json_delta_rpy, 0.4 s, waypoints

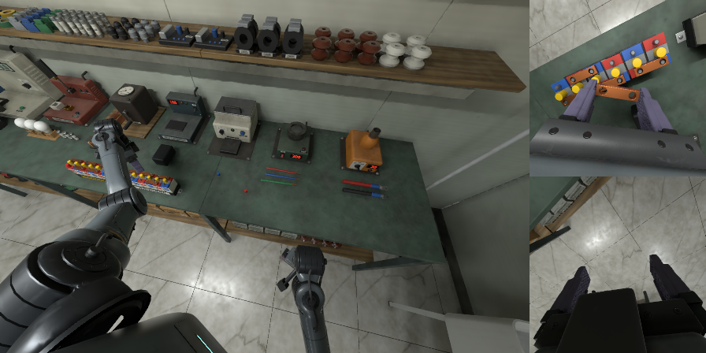R 321 -24 1022, 0 0 -100, 0 -100 0, 94. L 221 810 1049, -14 -7 -99, 16 98 -9, 61. Base. Camera 214 41 1748, 40 31 -86, 60 -80 0

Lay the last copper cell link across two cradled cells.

{"right": {"position": {"x": -0.2, "y": -0.2, "z": 0.0}}, "left": {"position": {"x": -41.1, "y": 3.9, "z": -16.4}, "rotation": {"roll": 5.3, "pitch": 6.3, "yaw": 31.9}, "grip": 0.54}, "base": {"forward": -0.1, "left": 0.0, "turn_left": 0.0}}
